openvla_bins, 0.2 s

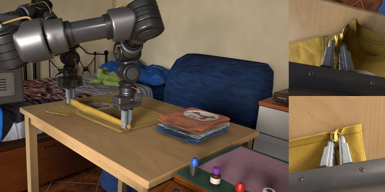R -70 113 1173, -5 97 24, -72 13 -68, 10. L -357 24 1462, -5 97 24, 72 -13 68, 10. Base. Camera 1193, 5 -97 -24

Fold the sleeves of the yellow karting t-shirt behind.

127 129 128 128 128 128 16 128 127 128 129 128 129 16 128 128 128
